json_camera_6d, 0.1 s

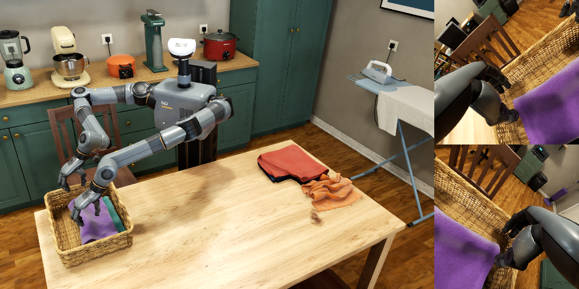R -617 180 1569, 0 84 54, -87 27 -42, 46, tips 16 15 123, 26 78 125, 6 78 124, -15 79 121. L -505 281 1417, 1 84 54, 87 -27 41, 47, tips 17 -15 123, 26 -78 125, 6 -78 125, -15 -78 121. Base. Camera 1915, 3 -85 -53
{"right": {"position": [-0.617, 0.180, 1.569], "rotation": [0.499, 0.471, -0.728, -0.867, 0.274, -0.417], "gripper": 0.046, "thumb": [0.016, 0.015, 0.123], "index": [0.026, 0.078, 0.125], "middle": [0.006, 0.078, 0.124], "ring": [-0.015, 0.079, 0.121]}, "left": {"position": [-0.505, 0.281, 1.417], "rotation": [-0.494, -0.466, 0.734, 0.869, -0.275, 0.411], "gripper": 0.047, "thumb": [0.017, -0.015, 0.123], "index": [0.026, -0.078, 0.125], "middle": [0.006, -0.078, 0.125], "ring": [-0.015, -0.078, 0.121]}, "base": [0.000, 0.000, 0.000]}

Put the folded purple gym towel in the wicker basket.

{"right": {"position": [-0.619, 0.187, 1.573], "rotation": [0.498, 0.471, -0.728, -0.867, 0.274, -0.416], "gripper": 0.046, "thumb": [0.017, 0.015, 0.123], "index": [0.026, 0.078, 0.125], "middle": [0.006, 0.079, 0.125], "ring": [-0.015, 0.079, 0.121]}, "left": {"position": [-0.508, 0.288, 1.421], "rotation": [-0.494, -0.466, 0.735, 0.870, -0.275, 0.410], "gripper": 0.047, "thumb": [0.017, -0.015, 0.123], "index": [0.026, -0.078, 0.125], "middle": [0.006, -0.079, 0.125], "ring": [-0.015, -0.078, 0.121]}, "base": [0.000, 0.000, 0.000]}
